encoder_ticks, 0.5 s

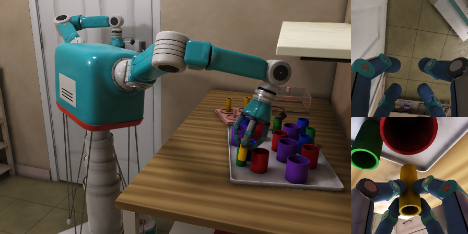R joints 74 127 -92 85 -74 99 -61, 138 -715 98, -39 5 -92, -80 -52 31, 18, tips 0 -15 122, 15 0 123, 0 16 122, -16 0 122. L joints 141 108 -118 131 -65 93 -45, 302 385 161, -1 0 -100, 0 -100 0, 31, tips 0 23 123, 22 0 123, 0 -22 123, -22 0 123. Torso joints 332. Base. Camera -526 -1282 474, 56 76 -33, 81 -59 1
2887,3495,998,3016,1210,3174,1360,18,0,-15,122,15,0,123,0,16,122,-16,0,122,3657,3282,705,3541,1306,3109,1537,31,0,23,123,22,0,123,0,-22,123,-22,0,123,332,0,0,2048

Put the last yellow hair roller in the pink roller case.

2922,3592,1062,3221,1235,3222,1492,3,0,-8,119,2,0,117,0,5,117,-5,0,117,3659,3281,706,3539,1308,3112,1537,32,0,23,123,23,0,123,0,-23,123,-23,0,123,331,0,0,2048
